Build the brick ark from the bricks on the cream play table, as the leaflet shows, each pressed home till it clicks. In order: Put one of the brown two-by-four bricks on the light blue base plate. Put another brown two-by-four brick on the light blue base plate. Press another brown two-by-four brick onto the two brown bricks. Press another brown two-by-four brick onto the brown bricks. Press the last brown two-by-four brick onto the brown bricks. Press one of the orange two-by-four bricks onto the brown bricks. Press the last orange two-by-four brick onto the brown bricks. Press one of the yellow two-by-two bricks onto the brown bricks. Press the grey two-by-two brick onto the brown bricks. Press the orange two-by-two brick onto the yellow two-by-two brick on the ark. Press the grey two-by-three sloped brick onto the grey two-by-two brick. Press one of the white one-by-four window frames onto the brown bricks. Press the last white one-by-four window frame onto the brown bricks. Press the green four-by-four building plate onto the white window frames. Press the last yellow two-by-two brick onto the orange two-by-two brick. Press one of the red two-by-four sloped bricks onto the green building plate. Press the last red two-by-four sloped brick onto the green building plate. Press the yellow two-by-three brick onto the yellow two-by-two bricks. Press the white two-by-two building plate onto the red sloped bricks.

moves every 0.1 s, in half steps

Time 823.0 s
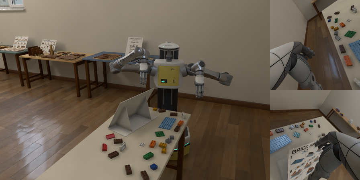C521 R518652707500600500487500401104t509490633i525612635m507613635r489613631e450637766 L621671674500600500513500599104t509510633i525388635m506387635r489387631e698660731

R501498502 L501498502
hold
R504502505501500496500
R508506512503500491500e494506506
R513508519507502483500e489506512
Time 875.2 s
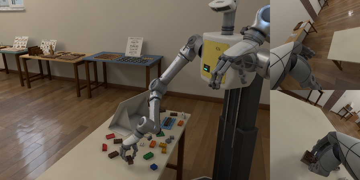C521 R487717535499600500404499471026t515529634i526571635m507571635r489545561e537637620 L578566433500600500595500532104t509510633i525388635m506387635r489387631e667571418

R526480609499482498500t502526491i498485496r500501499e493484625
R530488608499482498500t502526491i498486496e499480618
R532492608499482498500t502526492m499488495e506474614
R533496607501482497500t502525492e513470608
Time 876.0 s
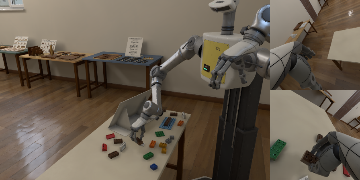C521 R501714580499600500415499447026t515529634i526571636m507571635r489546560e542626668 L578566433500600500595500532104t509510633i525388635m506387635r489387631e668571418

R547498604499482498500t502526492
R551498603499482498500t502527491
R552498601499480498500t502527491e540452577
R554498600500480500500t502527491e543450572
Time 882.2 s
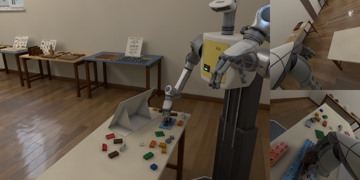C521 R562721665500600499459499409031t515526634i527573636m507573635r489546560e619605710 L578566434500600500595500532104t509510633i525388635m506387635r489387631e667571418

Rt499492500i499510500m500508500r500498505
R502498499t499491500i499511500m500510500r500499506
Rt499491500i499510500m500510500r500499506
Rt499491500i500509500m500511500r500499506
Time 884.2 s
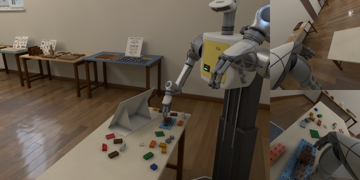C521 R562712672500600499450500414087t510500634i526602636m507603635r489544571e622597712 L578566434500600500595500532104t509510633i525388635m506387635r489387631e667571418

R494486578500534500500
R492500578501536502500
R492508578501536502500
R495508580502536499500
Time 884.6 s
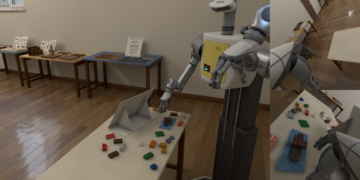C521 R560711688500600499429499429087t510500634i526602636m507603635r489544571e630597711 L578566434500600500595500532104t509510633i525388635m506387635r489387631e667571418

R494506578502536499500
R492506578503536501500
R492508578503536501500
R494508578500536500500
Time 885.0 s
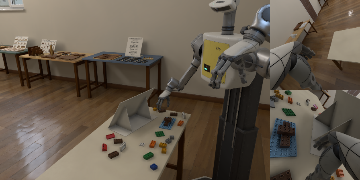C521 R559713703500600499415500447087t510500634i526602636m507603635r489544571e634599708 L578566434500600500595500532104t509510633i525388635m506387635r489387631e667571418

R492508578500534500500
R493514574503532501500
R494522565503530501500
R496528550502524499500
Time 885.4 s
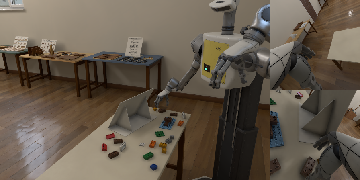C521 R557716719500600499404499471087t510500634i526602636m507603635r489544571e634604706 L578566434500600500595500532104t509510633i525388635m506387635r489387631e667571418

R497532528502514499500
R500526513
hold
hold
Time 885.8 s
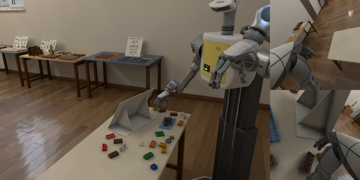C521 R557721722500600499403500474087t510500634i526602636m507603635r489544571e632609705 L578566434500600500595500532104t509510633i525388635m506387635r489387631e667571418

hold
R500504494t500503500i500499500m500497500
R501512489503502501500t501506500i500495500m500493500
R499522492t501509500i500492500m500490500
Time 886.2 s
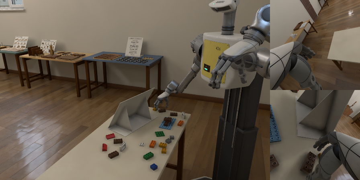C521 R557723721500600501403500475078t511504634i526599636m507598635r489544571e633610704 L578566434500600500595500532104t509510633i525388635m506387635r489387631e667571418

R499530498500500500500t502510500i500491499m500490500
R500524500t502510500i500491499m500490500
R502514499t501509500i500491500m500495500
Rt500498500i500495500m500499500
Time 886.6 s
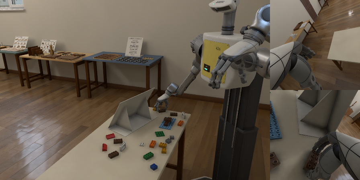C521 R556727721500600500403500475061t512512634i526589635m507589636r489544571e631614702 L578566434500600500595500532104t509510633i525388635m506387635r489387631e667571418

R502502499t500505500m500497499
Rt501520498i499491499m499490498r500500498
Rt503534493i499486498m499484496r500500497
Rt503537492i498483498m499483496r500500497
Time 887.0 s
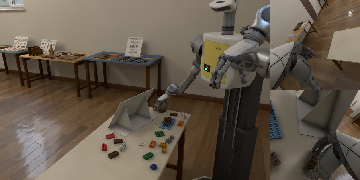C521 R557727721500600500403500475058t513514634i526588635m507588635r489544569e631614702 L578566434500600500595500532104t509510633i525388635m506387635r489387631e667571418

Rt503537491i498481497m500481495r500500497
Rt503536492m500481496r500500497
R500496500t503534492i499482498m500482496r500500497
R501478497t502531493i499484498m499483496r500501497
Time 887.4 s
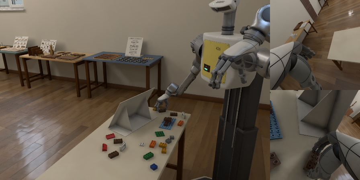C521 R557726720500600500403500475057t513514634i526587635m507588635r489544565e631614702 L578566434500600500595500532104t509510633i525388635m506387635r489387631e667571418

R502454493500504500500t502528495i499486499m499485497r500501497
R504430480500510500500t501525496i499487499m499487498r500501497
R509418463500514500500t501524496i499488499
R513420443500520500500t501522497i499489499m500488498r500501498
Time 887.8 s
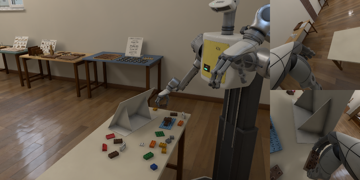C521 R558711715500600501401501483058t513514634i526588635m507588636r489545561e638601706 L578566434500600500595500532104t509510633i525388635m506387635r489387631e667571418

R514432428499528503500t501522497
R515448417499532503500t501523497i499488499r500501499
R515462413498534501500t501526495i498487498m499487497e545484483
R516478410498534501500t502528495m499486497e540504476
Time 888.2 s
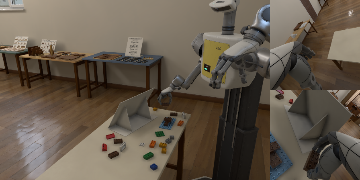C521 R561701697500600500400500507058t512513634i526587635m507587635r489546560e649593704 L578566434500600500595500532104t509510633i525388635m506387635r489387631e667571418

R515490413500534500500t502528495e538524468
R516508410500534500500t502529495i499486499e537552454
R515524413498534501500t502529495e535570440
R514540428498528501500t502529495
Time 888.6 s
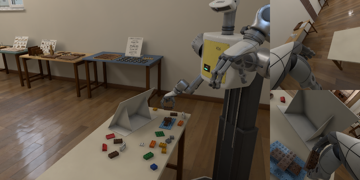C521 R564704679499600500405499532058t512513634i526587636m507587635r489546560e657603695 L578566434500600500595500532104t509510633i525388635m506387635r489387631e667571418

R509548444500520500500t502529495i499486498
R506546466500512500500t502529495
R502536487500506500500t501529495
R501522497t501528495
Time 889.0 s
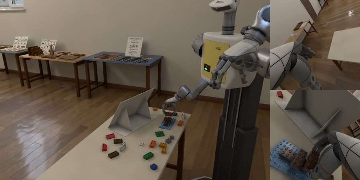C521 R566712672499600500408499540058t512513634i526587636m507587635r489546560e660615683 L578566433500600500595500532104t509510633i525388635m506387635r489387631e667571418

Rt501528495
Rt501528495i499487498
Rt501528495
Rt501528495
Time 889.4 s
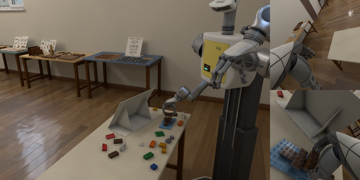C521 R566713672499600500408499539058t512513634i526587635m507587635r489546560e660616683 L578566433500600500595500532104t509510633i525388635m506387635r489387631e667571418

R501504502t501528495
R501508502498502501500t501528495
R499520503t501528495
R498530501t501528495
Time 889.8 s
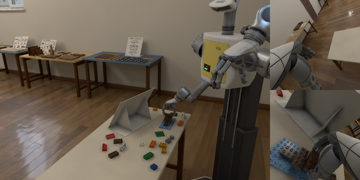C521 R565716673499600499408499540058t512513634i526587635m507587635r489546560e660618681 L578566433500600500595500532104t509510633i525388635m506387635r489387631e667571418

R500526500t501528495e493516492
R500516500t501528495
Rt501528495
R499504498t501528495
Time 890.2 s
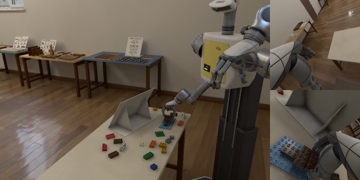C521 R565719672499600500408499540058t512513634i526587635m507587635r489546560e659620680 L578566433500600500595500532104t509510633i525388635m506387635r489387631e667571418

R499504498t501528495
R500504500t501528495
Rt501528495
Rt501528495
Rt501528495
Rt501528495
Rt501528495
Rt501528495
R501502502t501528495
Rt501528495
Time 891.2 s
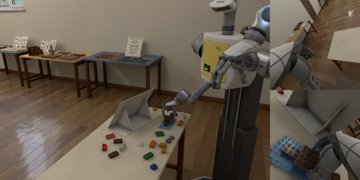C521 R565720672499600500408499540058t512513634i526587635m507587635r489546560e659621679 L578566433500600500595500532104t509510633i525388635m506387635r489387631e667571418

R499502503t501528495
Rt501528495
Rt501527495
R501502502t501527495
R501504502t501527495
R501510502t501528495
R501514502t501527495
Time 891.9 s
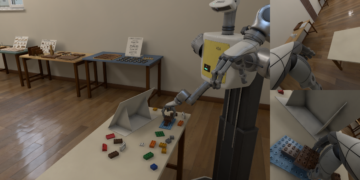C521 R565720672499600500408499540058t512513634i526587635m507587635r489546560e659621679 L578566433500600500595500532104t509510633i525388635m506387635r489387631e667571418

R501518502t501527496
R501518502t501527496m500487498
Rt501527496m500488498
R501512502t502527496m499487498
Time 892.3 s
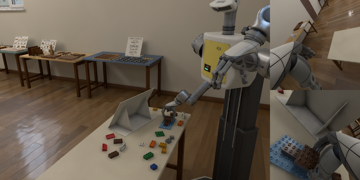C521 R565721672499600500408499540058t512513634i526587635m507587635r489546560e659622678 L579566433500600500595500532104t509510633i525388635m506387635r489387631e667571418

R501504502t502528495m499487497
R501502502t502529495i499487499m499486497
R501502502t502529495
Rt502529495
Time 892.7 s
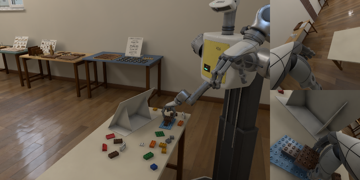C521 R565721672499600500408499540058t512513634i526587635m507587635r489546560e659621679 L578566433500600500595500532104t509510633i525388635m506387635r489387631e667571418

Rt502529495
Rt502529495i498486498
Rt501515499i499493500m500493499
Rt500499500i501500500m500499500
Ri500501500m500501500
Ri500501500
Rt500501500i500501500m500501500
Rt500499500i500501500m500501500
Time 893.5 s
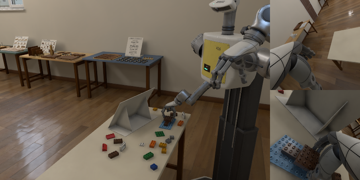C521 R565721672499600500408499540062t512511634i526589635m507589635r489546560e659622679 L578566433500600500595500532104t509510633i525388635m506387635r489387631e667571418

Rt499496500i500505500m500505500r500500501
Rt499492500i500507500m500508500r500498505
Rt499492500i500510500m500510500r500499506
Rt499492500i500509500m500509500r500499506
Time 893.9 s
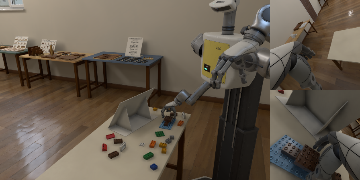C521 R565721672499600500408499540080t511502634i526599636m507599635r489545566e659622679 L578566433500600500595500532104t509510633i525388635m506387635r489387631e667571418

Rt499496500r500499506
hold
R501500502i499501500r500499503
hold
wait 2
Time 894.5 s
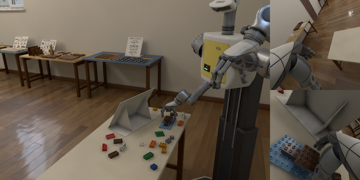C521 R565721672499600500408499540087t510499634i525603636m507603635r489543571e659622679 L578566433500600500595500532104t509510633i525388635m506387635r489387631e667571418

R499488503
R497468505
R490450520500498500500
R478440541500494500500e478446566
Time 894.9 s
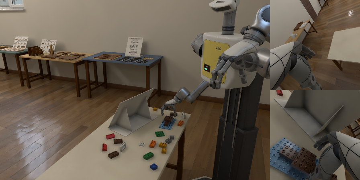C521 R564715674499600500408499540087t510499634i525603636m507603635r489543571e659617683 L578566433500600500595500532104t509510633i525388635m506387635r489387631e667571418

R473448566500490500500
R473470583500486500500
R492490589500484500500
R522504585500482500500
